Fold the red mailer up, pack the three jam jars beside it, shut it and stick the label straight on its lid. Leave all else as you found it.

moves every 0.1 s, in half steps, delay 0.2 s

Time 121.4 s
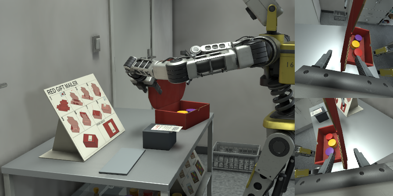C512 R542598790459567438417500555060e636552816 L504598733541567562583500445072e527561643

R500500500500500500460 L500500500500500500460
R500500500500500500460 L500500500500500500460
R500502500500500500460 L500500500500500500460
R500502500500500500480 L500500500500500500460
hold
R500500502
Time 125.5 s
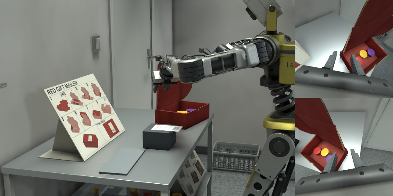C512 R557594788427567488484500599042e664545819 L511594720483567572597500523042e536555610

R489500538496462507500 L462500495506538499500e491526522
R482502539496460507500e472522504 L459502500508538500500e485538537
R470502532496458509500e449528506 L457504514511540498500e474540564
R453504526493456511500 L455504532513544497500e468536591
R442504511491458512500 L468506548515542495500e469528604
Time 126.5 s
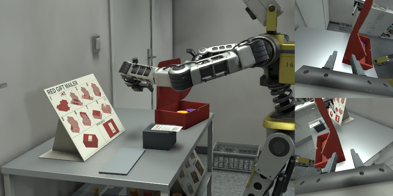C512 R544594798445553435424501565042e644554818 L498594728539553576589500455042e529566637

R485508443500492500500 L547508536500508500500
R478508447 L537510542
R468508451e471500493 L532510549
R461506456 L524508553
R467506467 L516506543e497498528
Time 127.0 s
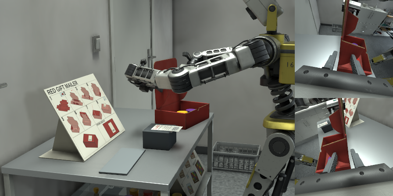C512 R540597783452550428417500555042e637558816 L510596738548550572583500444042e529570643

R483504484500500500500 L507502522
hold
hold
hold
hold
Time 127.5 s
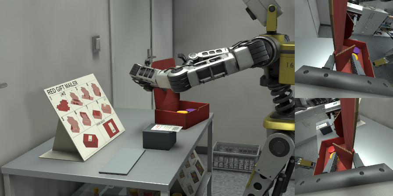C512 R534598776452550428417500555042e631558814 L514597746548550572583500444042e529570648

R498500501500500500460 L500502502500500500460
R498500501500500500490 L500502502500500500460
R500502500500500500469 L500500502500500500465
L500500500
R500500500
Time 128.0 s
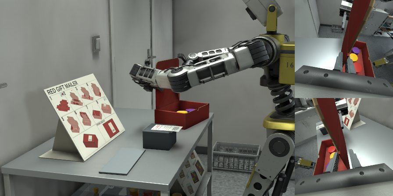C512 R534598776452550428417500555033e631558814 L514597746548550572583500444008e529570648

hold
hold
hold
L498500500500498500540
L498500500500498500540
L500500500500498500540
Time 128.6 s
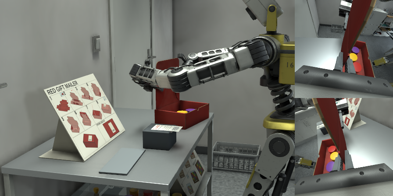C512 R534598776453550427416500554008e631558814 L514597746549550572583500444008e529570648

hold
L490492489
L470476462500498500500
L453458439498498501500
L448446434493500504500
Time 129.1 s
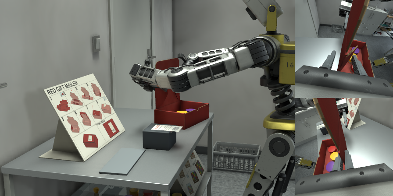C512 R534598776453550427416501555008e631558814 L513597745548550572583500444049e529570648

L449436449486500509500
L447426473478500515500e484424523
L450422502475500517500
R498500501 L460424531478500513500
R495500503 L480438557484500508500
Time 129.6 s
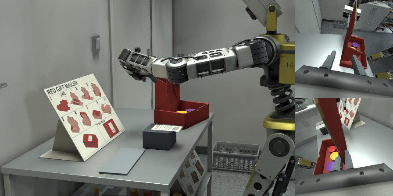C512 R534598776453550427416500555008e631558814 L499582732544560567583500445049e526558645

R495500503 L508456580
R497500503 L531472592
L547484596500500502500
L558492594
L564498592e516494545
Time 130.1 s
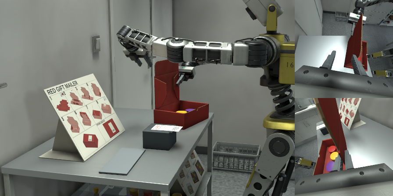C512 R533598776453550427416501554008e630558814 L497567748540570559583499445049e529543669

L570504578
L578506554
L579514523
L569520494
L559532477
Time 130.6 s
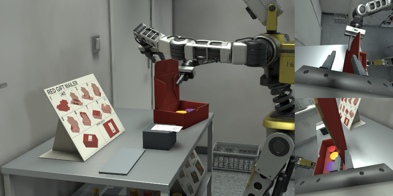C512 R533598777453550427416501555008e630558814 L515567769539571559583500445049e532543677

L548548472e485528443
L537554476e490528454
L524548479e496530466
L516538483e498520475
L507536489
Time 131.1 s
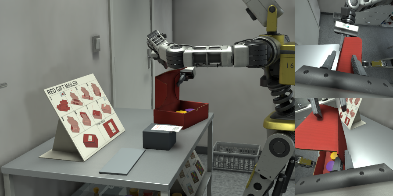C512 R534598776453550427416499553008e630558814 L529575765538571560584501446048e527550664

L499526496
hold
hold
L499510498
L498498500
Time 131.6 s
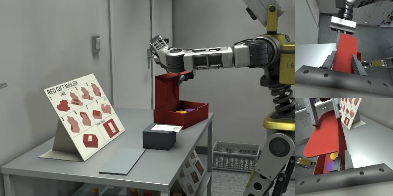C512 R533598776453550427416500554008e630559814 L531579763539569561583502445049e527553661

L495496503
L491500504
L492516500
L493528496500502500500
L493526494
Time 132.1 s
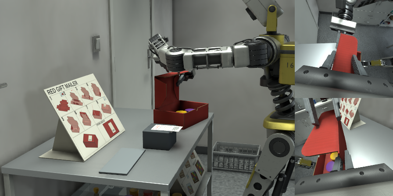C512 R533598777453550427416500555008e630559814 L530578763539570559583500445050e527553662

hold
hold
hold
R498500501500502500540
R498500501500502500540
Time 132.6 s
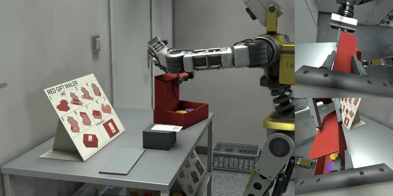C512 R533598777453550427416500555008e630559814 L530581763540570559583500444050e527554662

R498500500500502500528
hold
R503500505
R517488531
R535476562
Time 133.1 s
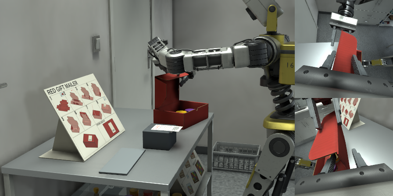C512 R533597777452550428417500555050e630559814 L530581763540570559583500444049e527554662

R540482582497504495500
R538504581493508488500
R522530555479522468500
R504550528464536446500e492526492 L496506499
R494558515456544434500e480536487 L503510495497500503500
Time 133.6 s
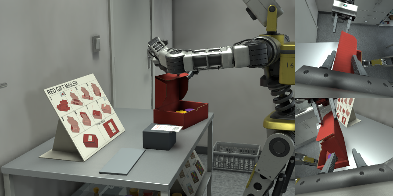C512 R542597795451550428423513562050e638558816 L530581763540570559583500444049e527554662

R493560513455546432500e479534487 L511516490
R487560503455546432500e478534482 L513518487497498503500
R480560489457546432500e474532481 L513518487495498503500
R475560477457548432500e472534479 L513518487495500505500
R470558470458546436500e469530476 L513518487497500505500
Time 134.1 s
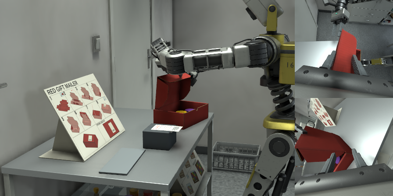C512 R540611797452550428473570566050e633566813 L533583761539572558583500444050e527555659

R464554454467534451500e466530471 L513518489496500507500
R459544439479522468500e466530471 L513520489496500509500
R463532433490512483500 L511520488496500509500
R469522439 L511520488496500509500
R481514452 L511520488496500509500
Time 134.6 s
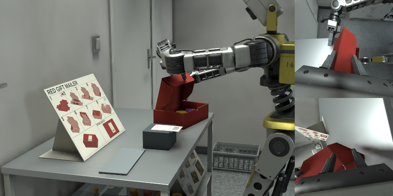C512 R531625785452550428527587542050e624574806 L538586758535575556583503444050e526554656

R491506467 L511520490498500510500
R499502485 L511520490498500510500
L513520491497500512500
L513524489499498514500
L515528487500498518500
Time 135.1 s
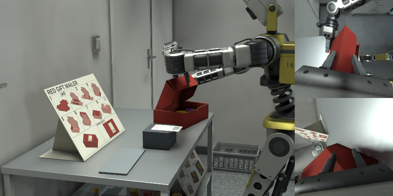C512 R527627775452550428528587541050e621577804 L542590755527579555582511444050e526554653

L516534485501498523500
L516538485502498525500
L516540485504496528500
L515542487506496526500e500502492
L513542489507498524500
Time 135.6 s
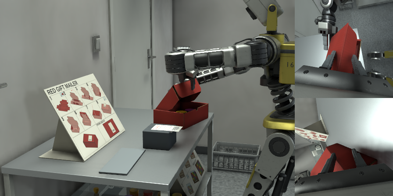C512 R527627775452550428528587541050e621577804 L548598751509581558579529447050e526553649

L511540490507498524500
L506528493
hold
L494506501500500502500
hold
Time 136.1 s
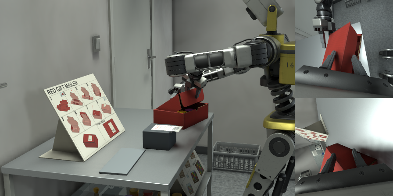C512 R527627775452550428528587541050e621577804 L551604749496578562575544450050e526556648

hold
L497518497499498506500
L501532494499498512500
L502540492493496511500
L497536495490492508500
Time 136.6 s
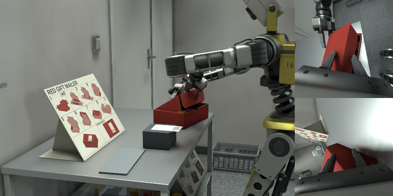C512 R527627775452550428528587541050e621577804 L552606748494578562574546450050e526557648

L494526499490494506500
hold
hold
hold
L503508495481496485506
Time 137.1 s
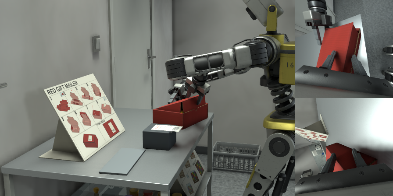C512 R527627775452550428528587541050e621577804 L553612747488580558573547450050e527560651

L513512487463494473500
L520516486453492472500
L520520486448494475500
L517520490450496478500
L514520491454498479500
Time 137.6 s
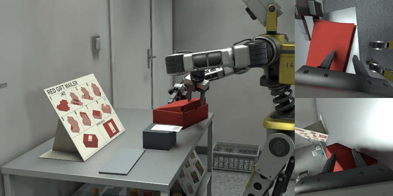C512 R527627775452550428528587541050e621577804 L556615745500594534581520445056e527556658

L512522495466500486500
L507520496479500493500
L503514497490500498500
hold
L500504500
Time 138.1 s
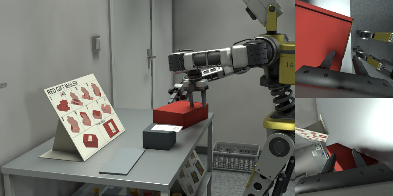C512 R527627775452550428528587541050e621577804 L559619743512599503582491444056e530556673

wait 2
R494494517500500500486 L496480493494500509486
R493484537500502500500 L486456482489502518500e498454508
R511460558 L462446462496502518500e486448472
R531442567502500500500 L439454438505500515500
R539442561512492503500e533460533 L429464429509500514500
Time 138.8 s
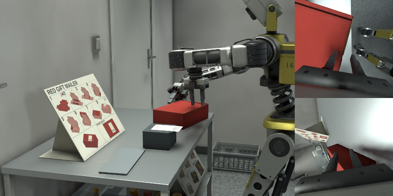C512 R527625780451550428528587541036e621575805 L556614741504600498582496443042e530549672

R538454546521484505500e526454527 L430474434511500515500
R539468534533476508500 L431482438510500517500
R539478526541470510500 L430486440510500517500
R538482521543468508500 L430488440512500517500
R536482523545466509500 L435490445510500517500
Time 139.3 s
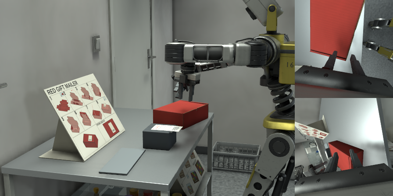C512 R536613793456559432520580556036e628566811 L539606724491599506582511444042e526544652

R536482523545466511500 L461492466505500512500
R535482525543468510500 L486496488
R534484522539466509500
R528488519535460508500
R523492514532456506500
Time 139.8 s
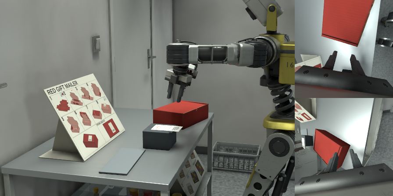C512 R546608800468580450491550586036e634557815 L527604714480597514580524445042e527544635

R520494513528454505500e494478501
R520496511528452505500
R520496511526452504500
R520496513526454504500
R518496512525454506500
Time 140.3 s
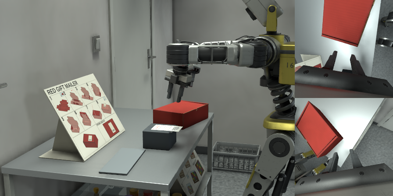C512 R553605804480591465453523585036e635552816 L527604714480597513580524445042e527544635

R519496515527454507500
R518496512526456504500
R511498507516472502500
R503500503
hold
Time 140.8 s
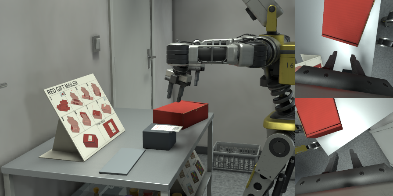C512 R558604807488598482418501558036e637549817 L527604714480597513580524445042e527544635

hold
B499500501
B495500510
B487500526
R499498496 L501500496 B477499543
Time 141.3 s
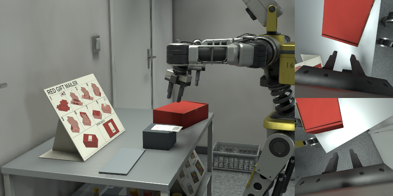C512 R558604808488598483417500556036e637549817 L527604714480597513580524445042e527544635

B470498556
B466498563
R500500500 L500500500 B466498563
R498500500 B470499558
B476499547
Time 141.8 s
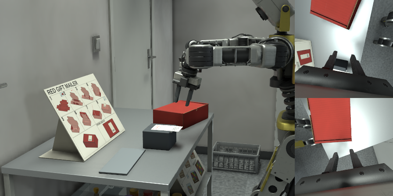C512 R550604784492598481408500540036e624549807 L537604686478597509589524461042e556544606

R500502502 B484499531
R501502504 B493500513
R501502506 L499500504
hold
hold
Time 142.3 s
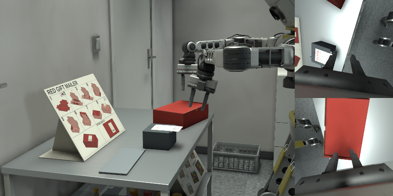C512 R548604768494598480404500528036e620549802 L547604669477597507593524472042e571544595

hold
hold
hold
R498502510500518500500 L484508472507500522500
R497504520500536500500 L468514445514502544500
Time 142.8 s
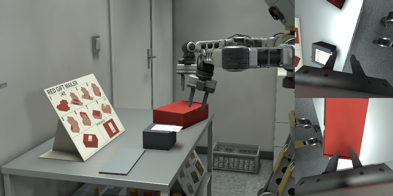C512 R548604769494598480404500529036e620549802 L547604670477597507593524472042e571544595

R497506522500542500500 L465516432516504553500
R495506521500540500500 L464514434516504553500
R496504516500526500500 L467514439516502551500
L469514447515502547500
L476516470512502536500
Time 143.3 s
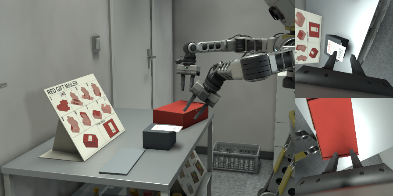C512 R547605774489598483417500556036e622550803 L539607655441579519575562476042e584550578

L483518492507502524500
L491512502503500513500
L497504503
hold
hold
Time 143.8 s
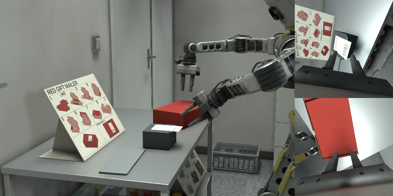C512 R547605774488598483418500558036e623550804 L534611650424560525557580481042e593556570

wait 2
L491526504500498500500
L482548508500496500500
L475542508500496500500
L473520508
L478508507e482496514
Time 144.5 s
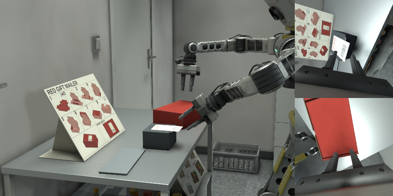C512 R547605774488598483418500557036e623550804 L531618651424560524558580482042e590559573

L482504506e487496509
hold
hold
L500498500
hold
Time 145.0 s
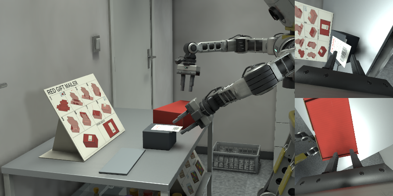C512 R547605774488598483418500557036e623550803 L527619653424560523558580483042e587559576

hold
hold
L500500500500500500460
L500500500500500500460
L500500500500500500463
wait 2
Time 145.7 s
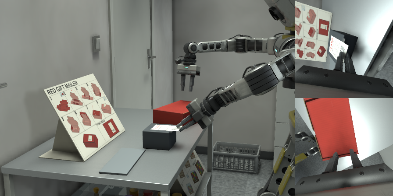C512 R547605774488598483418500557036e623550803 L528619653424560523558580482003e588559575

hold
L496510499
L494496501
L494476501
L492448500
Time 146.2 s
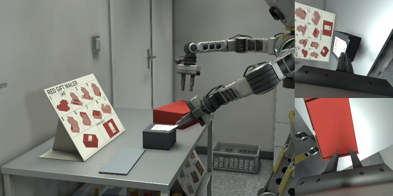C512 R547605774488598483418500557036e623550803 L527616653422559524556581483000e588559575

L494434501
L498442501
L500450500
L502452500
L502464500
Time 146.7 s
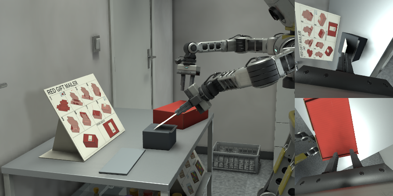C512 R547605774488598483418500557036e623550804 L526603653424560523558580482000e588554573

L500484500
hold
L500500500
hold
Re500492500 L501498513500508500500e498488501
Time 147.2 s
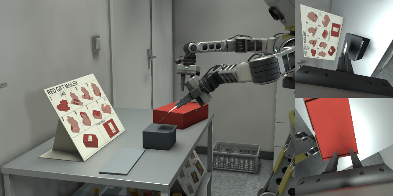C512 R547605774488598483418500557036e623550803 L526597653424560523558580483000e589551572

L504494534500524500500e498488501
L509492549498536500500e495490505
L512492554499540498500
L511490564499532496500
L514494579498520493500
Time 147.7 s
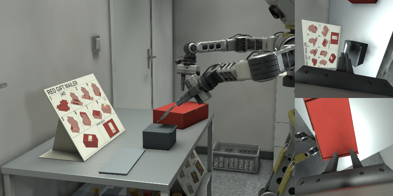C512 R547605774488598483418500557036e623549803 L528596662431561539553579469000e588548573

L518498597496510493500
L520498606496502493500
L521498608495500495500e431492599
L519500608497500495500
L519500608499500498500
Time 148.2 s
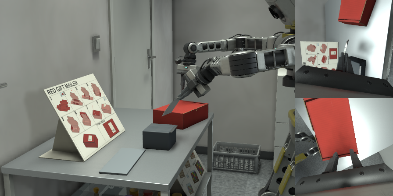C512 R547605774488598483418500557036e623549803 L533595688439567543554575461000e572547593

L519500609500500500500
L519502609503500505500
L521504610506500510500
L521506608509500513500e492524603
L519508608511500513500e500524601
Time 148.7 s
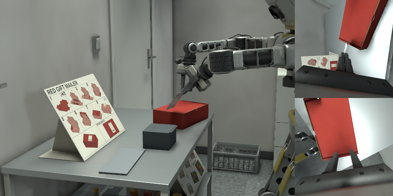C512 R547605774488598483418500557036e623549803 L538595717438565544553576462000e563551622

L518512603511500515500e508524596
L518516597509500514500
L516518588507500512500
R500500500 L515518582506502510500
L510514560505502505500
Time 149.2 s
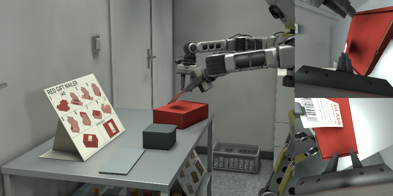C512 R547605774488598483418500557036e623549803 L543599745431553549543585469000e566558648

L504508528
hold
hold
L500500498
L502508499
